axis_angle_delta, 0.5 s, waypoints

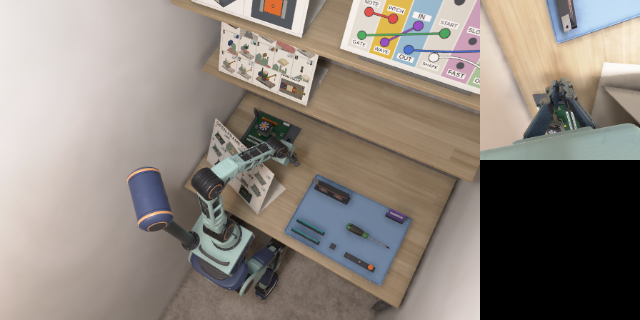R 489 -110 153, 30 -7 -95, -95 0 -31, 8. Base. Camera -117 -563 1800, 26 37 -89, 52 -83 -19

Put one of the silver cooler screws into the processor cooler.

position: 7.0 18.7 0.0; rotation: 0.45 0.89 0.04 12.1; gripper: 0.0
